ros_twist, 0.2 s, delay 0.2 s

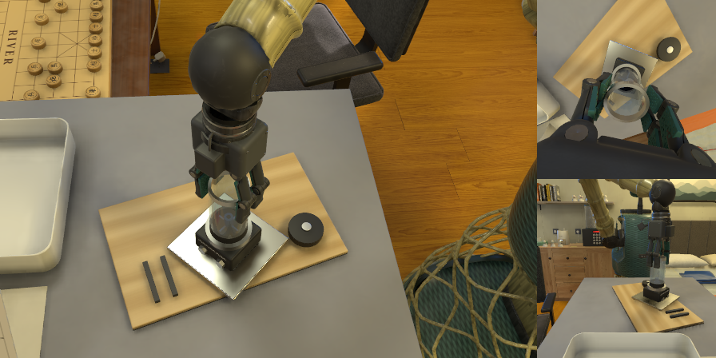R 729 -63 168, 0 1 -100, -68 74 1, 57. Camera 808 364 813, -17 -55 -81, -98 21 7

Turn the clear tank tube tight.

twist: {linear: {x: -0.001, y: 0.000, z: 0.000}, angular: {x: 0.00, y: 0.00, z: -2.07}}
gripper: {position: 0.049}
